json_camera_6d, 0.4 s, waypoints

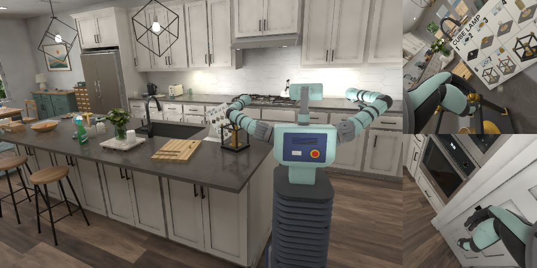R 1156 -115 1844, 6 95 32, 95 4 -30, 26, tips 13 19 105, 20 59 106, 6 58 105. L 269 -111 2160, 6 95 31, 96 3 -28, 15, tips 13 -26 104, 20 -54 105, 5 -53 105. Base. Camera 786, -6 -95 -31
{"right": {"position": [1.156, -0.115, 1.844], "rotation": [0.291, -0.319, 0.902, 0.955, 0.036, -0.295], "gripper": 0.026, "thumb": [0.013, 0.019, 0.105], "index": [0.020, 0.059, 0.106], "middle": [0.006, 0.058, 0.105]}, "left": {"position": [0.269, -0.111, 2.160], "rotation": [0.280, -0.317, 0.906, 0.958, 0.034, -0.284], "gripper": 0.015, "thumb": [0.013, -0.026, 0.104], "index": [0.020, -0.054, 0.105], "middle": [0.005, -0.053, 0.105]}, "base": [0.000, 0.000, 0.000]}

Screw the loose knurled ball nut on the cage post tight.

{"right": {"position": [1.155, -0.116, 1.844], "rotation": [0.291, -0.319, 0.902, 0.955, 0.035, -0.296], "gripper": 0.027, "thumb": [0.012, 0.019, 0.104], "index": [0.020, 0.059, 0.106], "middle": [0.006, 0.059, 0.105]}, "left": {"position": [0.267, -0.110, 2.159], "rotation": [0.860, -0.212, 0.465, 0.506, 0.236, -0.829], "gripper": 0.000, "thumb": [0.013, -0.034, 0.102], "index": [0.019, -0.051, 0.104], "middle": [0.005, -0.048, 0.104]}, "base": [0.000, 0.000, 0.000]}
